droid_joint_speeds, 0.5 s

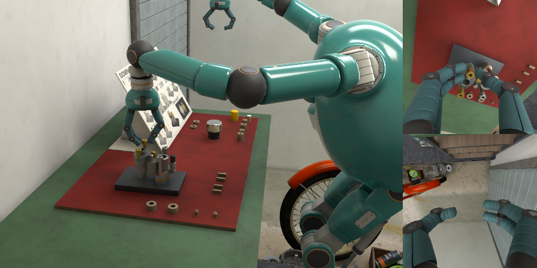R joints 111 85 -60 57 90 -112 -1, 540 -526 297, 1 0 -100, 100 1 1, 42, tips 0 -30 129, 12 29 130, -12 29 130. L joints 95 66 -55 70 -94 98 -134, 613 339 133, 0 0 -100, -94 -34 0, 17, tips 0 19 146, 12 -14 146, -12 -17 147. Torso joints 395. Base. Camera 262 1387 610, 16 -91 -39, -98 -19 2

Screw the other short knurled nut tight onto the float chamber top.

[0.00, 0.00, 0.00, 0.00, 0.00, 0.00, 0.00, 0.67, 0.000, 0.000, 0.000, 0.000, 0.000, 0.000, 0.000, 0.000, 0.000, -0.02, -0.02, 0.05, -0.03, -0.04, 0.02, 2.11, 0.85, 0.000, 0.000, 0.000, 0.000, -0.003, 0.002, 0.000, 0.000, 0.000, 0.000, 0.000, 0.000, 0.000]
